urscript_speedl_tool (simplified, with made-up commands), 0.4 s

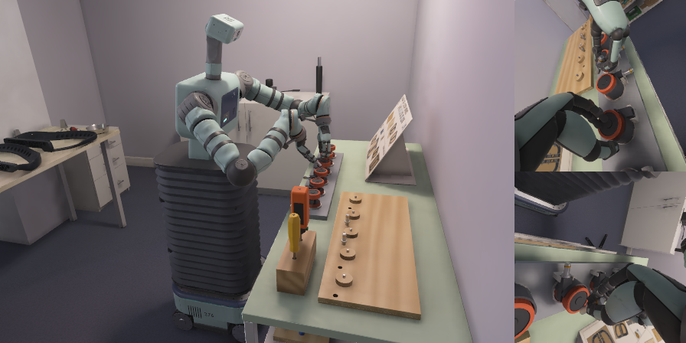R 189 541 1344, 66 71 -22, -13 40 91, 2, tips 13 31 104, 20 43 105, 5 47 105. L 242 560 1455, -4 99 16, -22 -17 96, 30, tips 13 -18 104, 20 -61 105, 5 -61 105. Base. Camera 661, -2 40 92, 100 5 0

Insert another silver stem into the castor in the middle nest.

right: speedl(in_tool([0.005, 0.212, -0.092, 0.64, -0.66, -0.70]), a=5)
right: rq_move(255)
right: set_thumb([0.000, 0.000, 0.000])
right: set_index([0.000, 0.000, 0.000])
right: set_middle([0.000, 0.000, 0.000])
left: speedl(in_tool([0.000, 0.001, 0.000, 0.00, 0.00, 0.00]), a=5)
left: rq_move(158)
left: set_thumb([0.000, 0.000, 0.000])
left: set_index([0.000, 0.000, 0.000])
left: set_middle([0.000, 0.000, 0.000])
set_base([0.000, 0.000, 0.000])
